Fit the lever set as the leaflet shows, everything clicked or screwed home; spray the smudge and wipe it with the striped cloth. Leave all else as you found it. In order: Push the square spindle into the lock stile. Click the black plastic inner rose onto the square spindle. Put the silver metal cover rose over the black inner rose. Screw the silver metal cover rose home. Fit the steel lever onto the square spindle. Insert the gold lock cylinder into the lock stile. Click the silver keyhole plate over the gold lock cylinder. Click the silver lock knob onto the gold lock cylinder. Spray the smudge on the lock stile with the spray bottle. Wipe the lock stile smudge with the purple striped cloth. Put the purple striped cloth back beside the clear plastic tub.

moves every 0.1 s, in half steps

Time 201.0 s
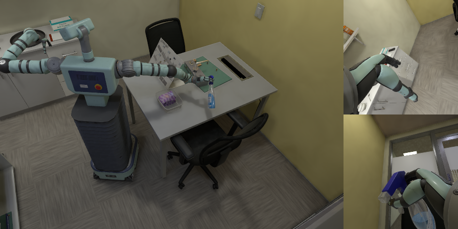C549 R579802604597523492512426434051t514508605i517572606m503571605e496763583 L258762645500600500493500400081t513510603i518411604m503411605e232735554

R502498499496502500500
R497494499
Rt495510499i502496500
hold
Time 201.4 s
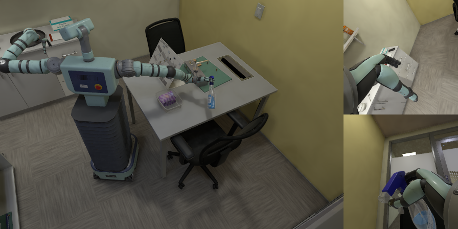C549 R580803604597523490511425434052t513507605i517572606m503571605e495765584 L258762645500600500493500400081t513510603i518411604m503411605e232735554

R499494498496500500500
hold
hold
R499496498497500499500t496508499
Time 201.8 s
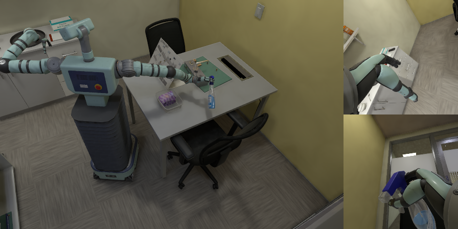C549 R580803604597523490511425435051t513508605i517572606m503571605e495765584 L258762645500600500493500400081t513510603i518411604m503411605e232735554

hold
R497494497500500500500t496506500i502496500
R497494497506498504500t497505500i502497500
R498494496511496506500i502498500e512486477
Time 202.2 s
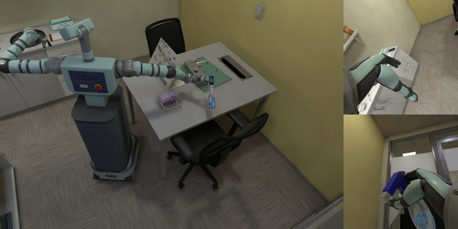C549 R580803604597524491512427433052t512507605i517572606m503571605e496764583 L258762645500600500493500400081t513510603i518411604m503411605e232735554

R498494496514494507500t497510499i502497500
R498492496513496505500t498515499i502493500m500498500e509490476
hold
R499496498500498500500t497510499i502494500
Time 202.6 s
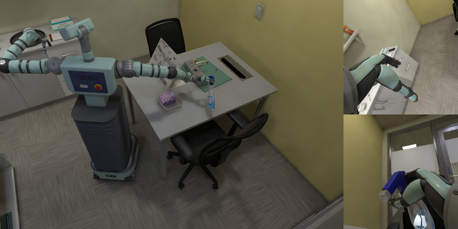C549 R580802604596528496516434427048t513510605i517571605m503571605e497762578 L258762645500600501493500400081t513510603i518411604m503411605e232735554

Rt496505499i502497500m500500499
Rt497509499i501494500m500498499
Rt498520497i501488499m500495499
Rt499527495i501484499m500493499
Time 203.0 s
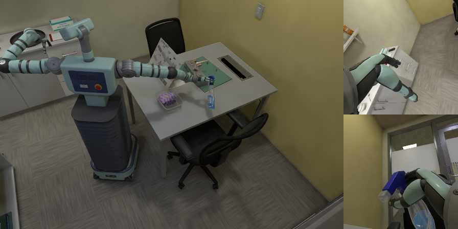C549 R580803604596528497517434427048t512510604i517571605m503570605e497762578 L258762645500600500493500400081t513510603i518411604m503411605e232735555

hold
Rt499526494i501481497m500489498
Ri500480496m500489498
Rt499523494
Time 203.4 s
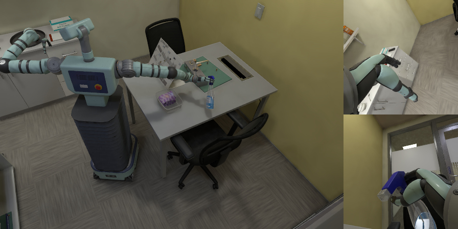C549 R580803604596528497517434427037t512516604i517567605m503565604e497762578 L258762645500600500493500400081t513510603i518411604m503411605e232735555

hold
Rt500524493i501482496m500492498
R498494495
hold
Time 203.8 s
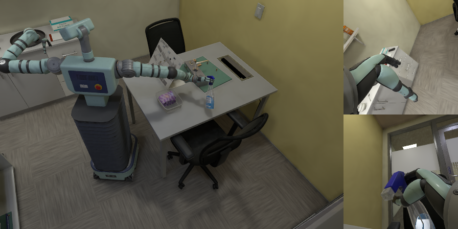C549 R580803604596528497517434427032t512519603i517564605m504562604e498762578 L258762645500600500493500400081t513510603i518411604m503411605e232735554

hold
Rt501522494
R497494499
hold
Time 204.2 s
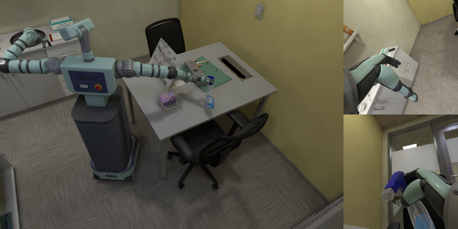C549 R580802604596528497517434427032t511519603i517564605m504562604e498762578 L258762645500600500493500400081t513510603i518411604m503411605e232735554

R489482490502494504500
R476462480503484507500e524432441
R464454475506476508500e522412437
R455456474509470509500
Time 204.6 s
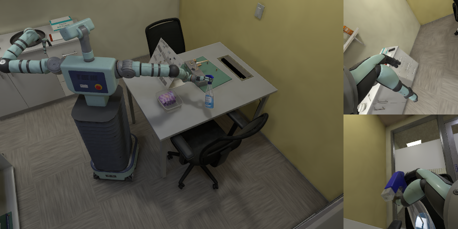C549 R575797601594532509528438427032t511519603i517564605m504562604e501749568 L258761645499600500493500400081t513510603i518411604m503411605e232735554

R450462477507468510500
R447466480507468510500t502522494i500483497
R449472479508470512500
R449474479508470512500
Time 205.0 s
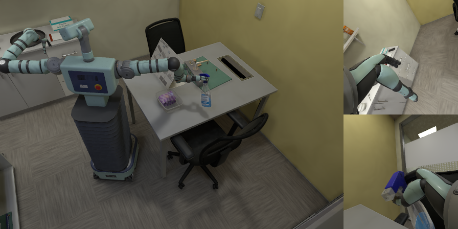C549 R564791597586537534550446432032t511519603i517564605m504562604e500728561 L258762645500600501493500400081t513510603i518411604m503411605e232735554

R449474479508468512500
R450476481508468512500
R450476481508468512500
R450478481508468512500
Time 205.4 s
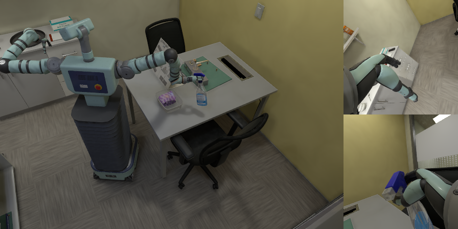C549 R552786594571541556570456444031t511519603i517564605m504562604e495713561 L258762645500600501493500400081t513510603i518411604m503411605e232735555

R450480481508470512500
R450480481509470511500
R452480482509468509500t503522495
R452482482509466509500
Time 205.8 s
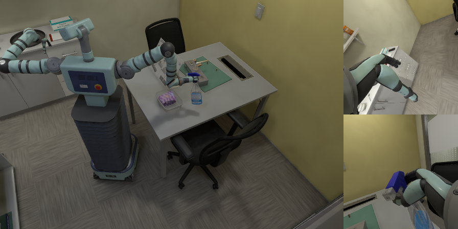C549 R542783591555542572583465457031t511519603i517564605m504562604e491704562 L257762645500600501493500400081t513510603i518411604m503411605e232735555

R451484485509468511500
R450486486508468512500
R451486485509468511500
R451488485509468511500
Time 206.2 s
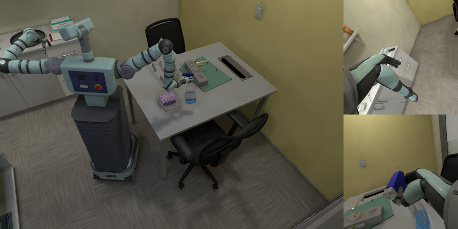C549 R529780588529540587595476480031t511519603i517564605m504562604e489700564 L257762645500600501493501400081t513510603i518411604m503411605e232735554

R451488485509468511500
R450490486509468511500
R450494487509466511500
R450494487509466511500t505522495m499492498
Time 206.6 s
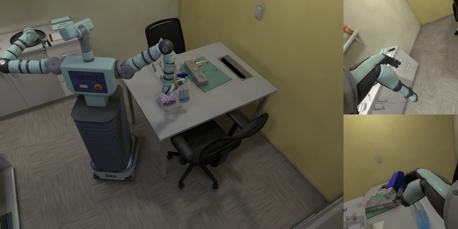C549 R517779585503534594599485502031t511519603i517564605m504562604e489701563 L257762645500600501493501400081t513510603i518411604m503411605e232735554

R451498489509468511500
R449502490509468511500
R453508493509470509500
R461516496508474507500
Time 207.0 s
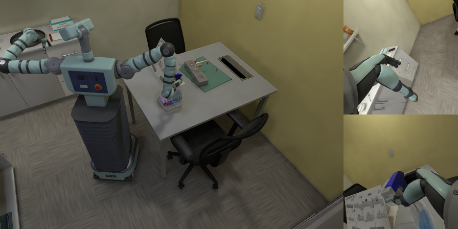C549 R506780584478527594597493524031t512519603i517564605m503561604e492705561 L257762645500600501493501400081t513510603i518411604m503411605e232735554

R473518499504482505500
R483518501502490504500
R492512501
hold
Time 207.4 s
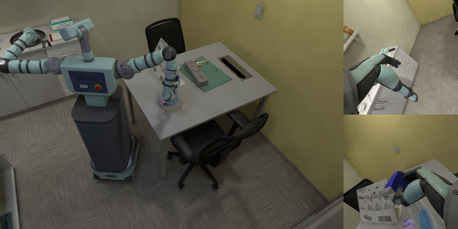C549 R501784584469524592594495533031t512519603i517564605m503561604e494710559 L258762645500600501493501400081t513510603i518411604m503411605e232735554

hold
hold
R498496501502500499500
hold
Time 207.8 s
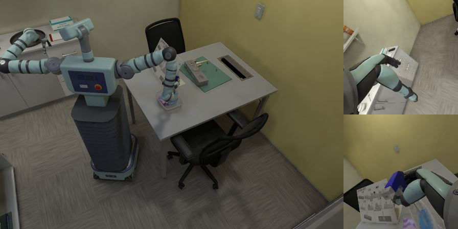C549 R501784584469524592594495533031t512519603i517564605m503561604e494710559 L257762645500600501493501400081t513510603i518411604m503411605e232735554

hold
hold
hold
R499496498
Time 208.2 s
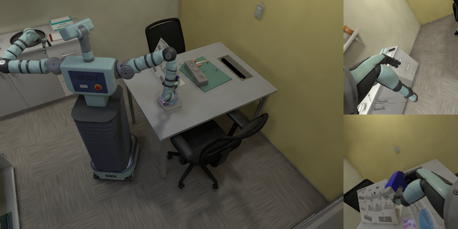C549 R501784584469523592594494533031t512519603i517564605m503561604e494710558 L257762645500600501493501400081t513510603i518411604m503411605e232735554

hold
hold
hold
hold
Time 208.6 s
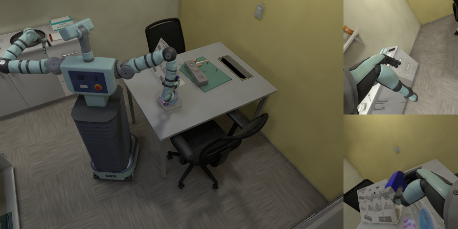C549 R501784584469523592594494533031t512519603i517564605m503561604e494710558 L257762645500600501493501400081t513510603i518411604m503411605e232735554

hold
R501512502503506501500
R502526504505512502500
R503532503505512502500
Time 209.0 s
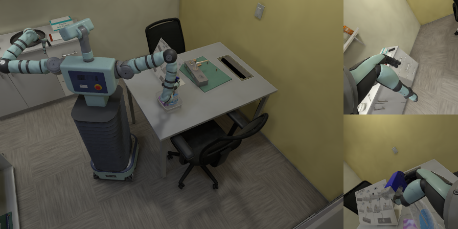C549 R501787584473521594596495529031t512519603i517564605m503561604e496714557 L257762645500600501493501400081t513510603i518411604m503411605e232735554

R503532503503510503500
R501538502503508501500
R498544501
R500540500
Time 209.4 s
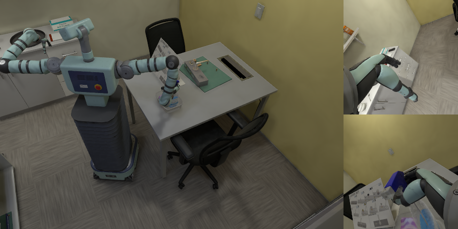C549 R502796585478518596597495523031t512519603i517564605m503561604e499724555 L257762645500600501493501400081t513510603i518411604m503411605e232735554

R500532500498500501500
R499524498
R499516498
hold
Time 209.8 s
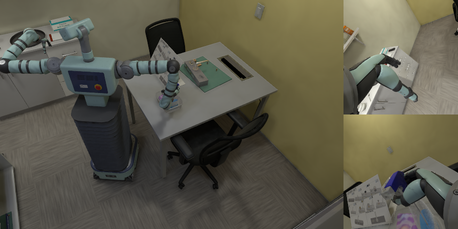C549 R502803584478518596597495523030t513519603i518564605m503561604e500730554 L258762645500600501493501400081t513510603i518411604m503411605e232735554

Rt502521495m500493497
hold
hold
R499502498496494500500t502516497i500487498m500494498
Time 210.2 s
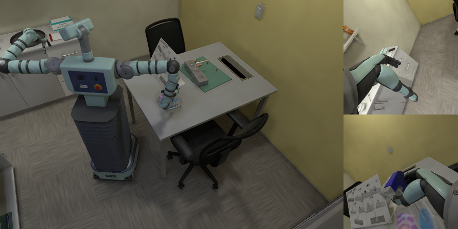C549 R502803584478518596597495523031t513519603i518564605m503561604e500730554 L257762645500600501493501400081t513510603i518411604m503411605e232735554

R500504496493486499500t501505499i500495499m500498499
R501504493491484500500t500499500i500501500m499500500
R501504493491486500500t499499500i499502500m500501500
R499506494491486500500t499501500i499501500
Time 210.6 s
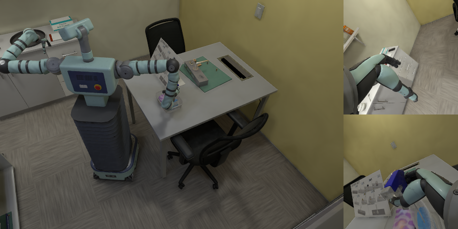C549 R501804583470523592595496532039t514514604i519567605m503564605e500728554 L257762645500600501493501400081t513510603i518411604m503411605e232735554

R502506495489484501500t498503500i499501500m500500499
R502506495489484501500t497500500i500504500m500504500
R502506495490484498500t495492501i500511501m499511500
R502506495492484497500t494484500i500517500m500518500
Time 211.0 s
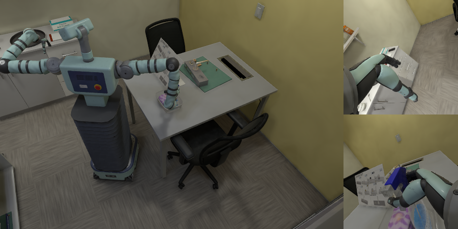C549 R500805581458531585590499544050t516509604i518573605m503570605e500726554 L257762645500600501493501400081t513510603i518411604m503411605e232735554

R501504493493486499500t495477498i500520498m500521500
R502502495496492500500t497480495i500511499m500513500
R502498495t500490498i500503500m500505500
R504496489t502500501
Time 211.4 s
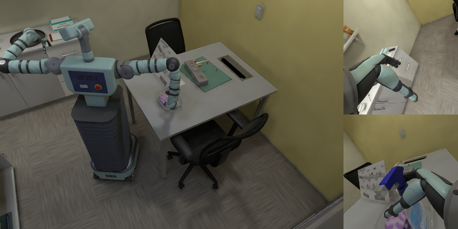C549 R501806580453534581587500550081t511486601i518590604m503589605e500726554 L258762645500600501493501400081t513510603i518411604m503411605e232735554

R510496482t502505502i500498501m500499500
R519498469
R525498458
R525498453
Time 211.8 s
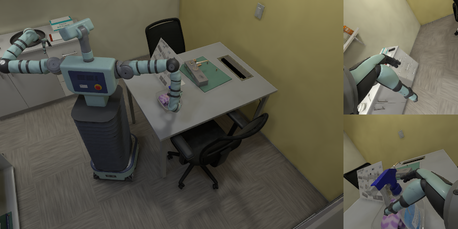C549 R505806573453534581586500550081t513491603i518588605m503588605e500728553 L257762645500600501493501400081t513510603i518411604m503411605e232735554

R524498456
R515498475
R504498494
hold
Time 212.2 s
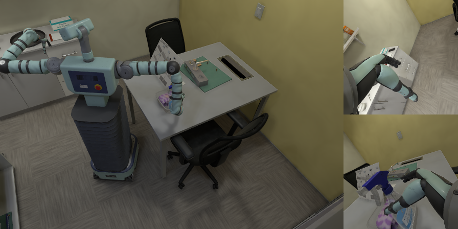C549 R508806567453534581586500550081t513491604i518588605m503588605e500730551 L257762645500600501493501400081t513510603i518411604m503411605e232735554

hold
hold
R500498500
R501500502
